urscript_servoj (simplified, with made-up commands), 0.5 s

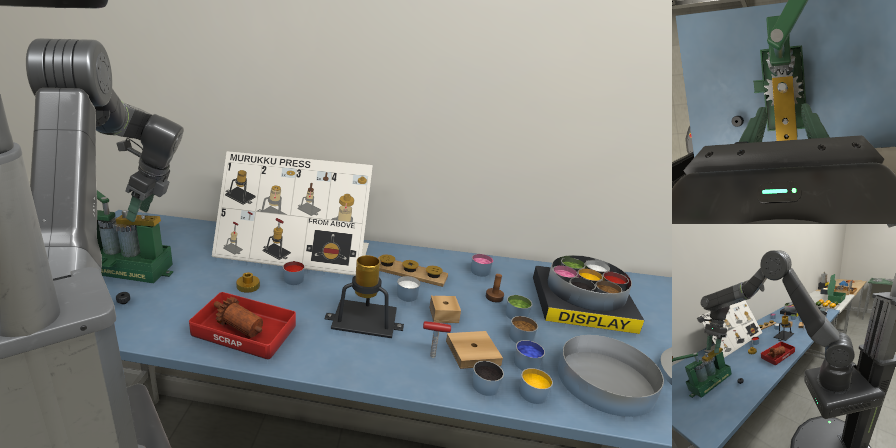R joints 26 45 64 26 65 98, 623 -244 996, 30 30 -91, 72 -70 0, 50. Torso joints 469. Base. Camera -604 -27 1533, 75 -50 -43, -54 -84 3
servoj([0.4594, 0.7786, 1.1193, 0.4597, 1.1424, 1.7092])
rq_move(140)
set_torso([0.469])
set_base([0.000, 0.000, 0.0000])

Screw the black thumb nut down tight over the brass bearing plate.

servoj([0.3993, 0.6286, 1.2384, 0.3460, 1.1749, 1.3595])
set_base([0.000, 0.000, 0.0002])
